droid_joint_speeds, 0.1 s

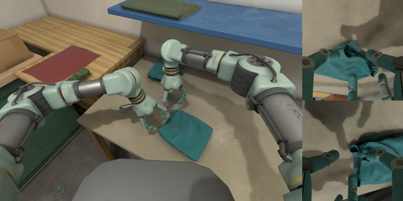R joints 86 10 -97 62 133 -113 -116, 552 -72 77, -20 -10 -97, -88 -41 23, 53, tips 0 -35 147, 30 17 147, -30 17 147. L joints 69 29 -78 111 102 -89 -39, 444 6 81, 2 -40 -92, 81 54 -22, 53, tips 0 35 147, 30 -17 147, -30 -17 147. Torso joints 360. Base. Head 3 49. Camera 105 4 592, 66 3 -75, 5 -100 0

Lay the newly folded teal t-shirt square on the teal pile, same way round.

[-0.09, 0.04, 0.13, -0.05, 0.04, -0.15, -0.51, 0.62, 0.000, 0.000, 0.000, 0.000, 0.000, 0.000, 0.000, 0.000, 0.000, 0.00, -0.05, -0.04, 0.00, 0.00, -0.03, 0.03, 0.62, 0.000, 0.000, 0.000, 0.000, 0.000, 0.000, 0.000, 0.000, 0.000, 0.000, 0.000, 0.000, 0.00, 0.00, 0.00]
